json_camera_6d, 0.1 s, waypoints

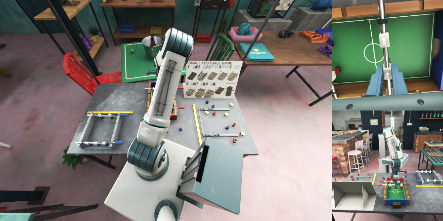R -36 -174 938, 0 55 83, -3 -83 55, 13. Base. Head -67 56. Camera 812, 0 -56 -83
{"arm": {"position": [-0.036, -0.174, 0.938], "rotation": [-1.000, 0.025, -0.015, -0.029, -0.832, 0.554], "gripper": 0.013}, "base": [0.000, 0.000, 0.000], "head": [-1.174, 0.979]}

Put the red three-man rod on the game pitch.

{"arm": {"position": [-0.037, -0.162, 0.955], "rotation": [-1.000, 0.025, -0.014, -0.029, -0.832, 0.555], "gripper": 0.006}, "base": [-0.001, 0.000, 0.000], "head": [-1.173, 0.978]}
